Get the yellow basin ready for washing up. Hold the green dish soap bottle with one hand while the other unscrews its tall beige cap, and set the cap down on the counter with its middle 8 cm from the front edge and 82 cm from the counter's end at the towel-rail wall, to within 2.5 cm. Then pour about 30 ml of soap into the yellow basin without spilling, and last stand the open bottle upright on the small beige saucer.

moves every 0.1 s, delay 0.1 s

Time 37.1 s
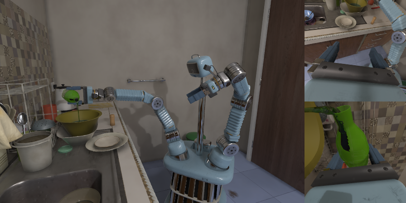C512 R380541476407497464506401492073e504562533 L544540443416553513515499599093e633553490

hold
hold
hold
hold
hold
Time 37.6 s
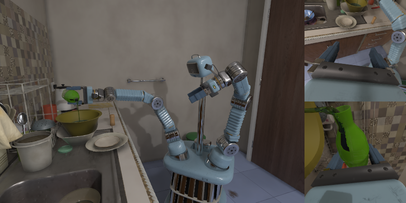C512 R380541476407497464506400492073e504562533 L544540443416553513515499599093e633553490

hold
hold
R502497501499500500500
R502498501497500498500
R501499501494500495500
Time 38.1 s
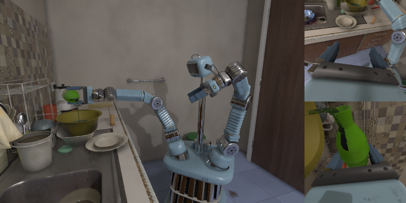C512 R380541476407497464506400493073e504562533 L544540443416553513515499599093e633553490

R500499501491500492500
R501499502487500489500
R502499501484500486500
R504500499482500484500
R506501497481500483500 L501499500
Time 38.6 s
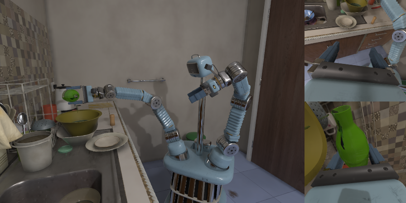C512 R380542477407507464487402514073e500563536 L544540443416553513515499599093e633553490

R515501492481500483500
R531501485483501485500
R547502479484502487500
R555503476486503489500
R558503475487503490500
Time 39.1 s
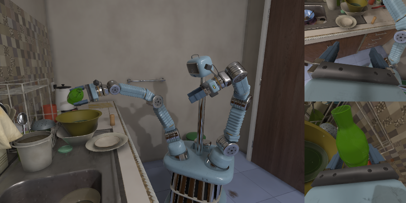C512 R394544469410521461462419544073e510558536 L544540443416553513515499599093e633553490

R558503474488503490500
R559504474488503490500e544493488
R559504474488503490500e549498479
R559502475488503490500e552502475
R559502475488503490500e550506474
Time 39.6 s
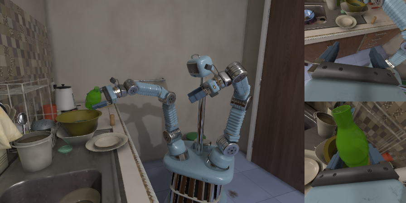C512 R424547456413529460451439562073e534555531 L544540443416553513515499599093e633553490

R556505474487503490500e548512471
R550513471485503488500e544519465
R536523470484504486500e535525459
R514534471482505485500e519528457
R494541474481505485500e504528459
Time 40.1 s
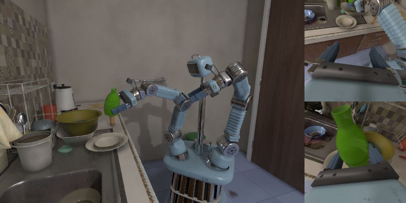C512 R448555442418537456445469577073e554565513 L545540443416553513515499599093e633553490

R483543479482504485500e494526464
R483539484486503488500e492523470
R488535491491502492500e497517481
R495529496
R499523500
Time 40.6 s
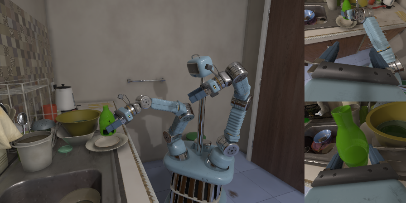C512 R442576432424542452447500585073e553574501 L544540443416553513515499599093e633553490

R500515501
R500507501
hold
hold
R500498501499500500500
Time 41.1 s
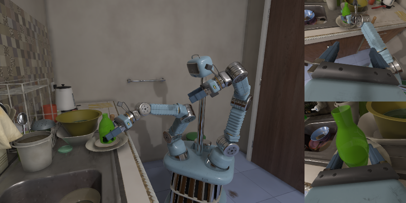C512 R442582432424543451447500585073e554575501 L544540443416553513515499599093e633553490

hold
L500499502
L499499502
hold
hold
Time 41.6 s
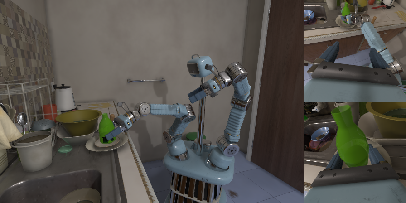C512 R442582432424542451447501585073e554575501 L544540443416553513515499599093e633553490

hold
hold
hold
hold
hold
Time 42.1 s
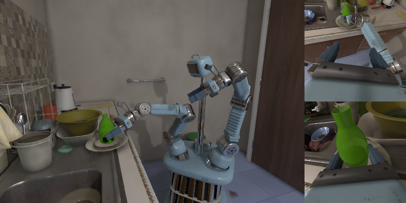C512 R442582432424542451447501585073e554575501 L544540443416553513515499599093e633553490

R501501501
R501503501
R500504501
R500504501
R500504502
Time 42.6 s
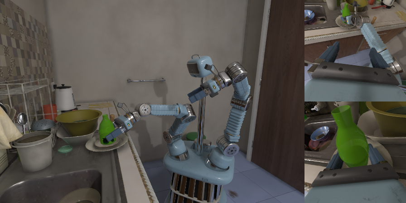C512 R442584432424542451447501585073e554575501 L544540443416553513515499599093e633553490

R501504501
hold
R500498501
hold
hold
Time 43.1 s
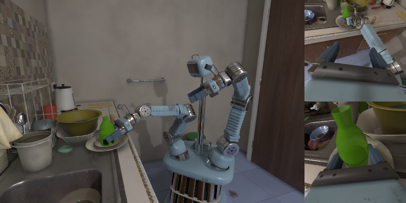C512 R442585432424542451447501585073e555575501 L544541443416553513515499599093e633553490

hold
hold
hold
hold
hold
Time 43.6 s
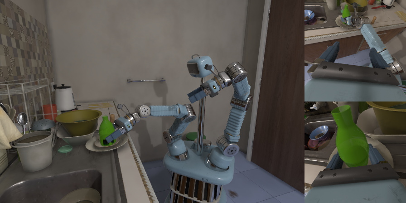C512 R442585432424542451447501585073e555575501 L544540443416553513515499599093e633553490

R500499501500500500515
hold
hold
hold
R501498501
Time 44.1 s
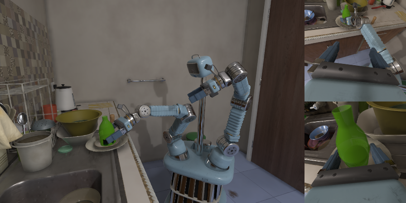C512 R442585432424542451447501585088e555575501 L544540443416553513515499599093e633553490

R505496503
R510493507
R519487513e518500506
R529480519e527503506
R536474523502500497500
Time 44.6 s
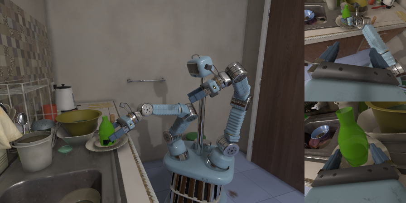C512 R447582436424542451446501584088e562575504 L544541443416553513515499599093e632553490

R538471524504500494505
R535470523506501491500
R532470521507501489505e501495506
R525475517506500490500e495498499
R516483512504500493500e493501495
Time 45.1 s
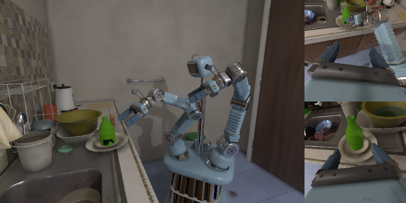C512 R465567447430556455447501585094e567572508 L544540443416553513515499599093e633553490

R508491506502500496500e494502496
hold
hold
hold
hold
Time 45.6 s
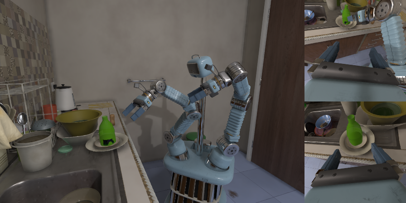C512 R468565449433560457447501585094e566573508 L544540443416553513515499599093e632553490

hold
R498499502
hold
hold
hold
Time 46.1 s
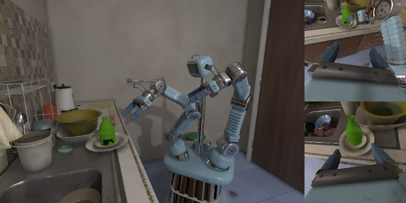C512 R468565449433560457447501585094e566573508 L544540443416553513515499599093e632553490

hold
hold
hold
hold
hold
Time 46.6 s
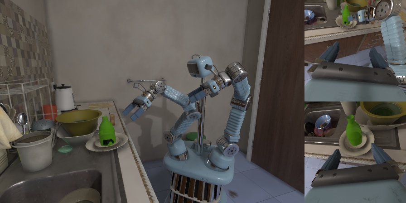C512 R468565449433560457447501585094e566573508 L544540443416553513515499599093e632553490

hold
hold
hold
hold
hold
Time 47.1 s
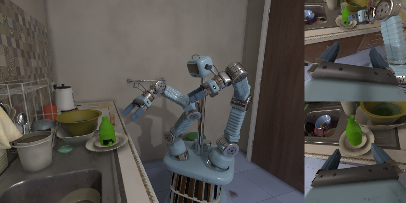C512 R468565449433560457447501585094e566573508 L544540443416553513515499599093e632553490

hold
hold
hold
hold
hold
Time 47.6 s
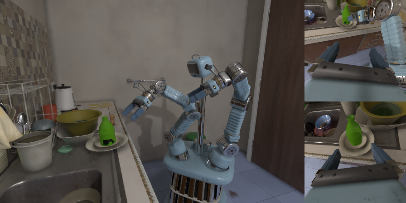C512 R468565449433560457447501585094e566573508 L544540443416553513515499599093e632553490

done
